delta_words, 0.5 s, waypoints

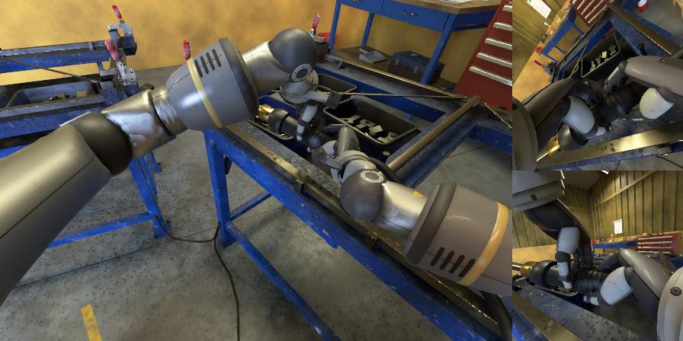R 134 315 451, -45 50 74, 61 -43 67, 25, tips 13 14 104, 17 54 106, 4 49 106, -10 45 102, -24 72 93. L 108 303 464, -7 100 2, -58 -3 -81, 39, tips 13 -14 104, 18 -65 105, 3 -65 105, -11 -66 102, -23 -62 92. Camera 521, 0 67 74, 100 0 0

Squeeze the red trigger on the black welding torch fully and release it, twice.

R up 2 near 1 tipaway 1 tipleft 1 close 15t509541483i499474487m500494497r500500500l500501499 L up 1 tipaway 0 open 3t500501500i500499500m500499500r500498500l500497500
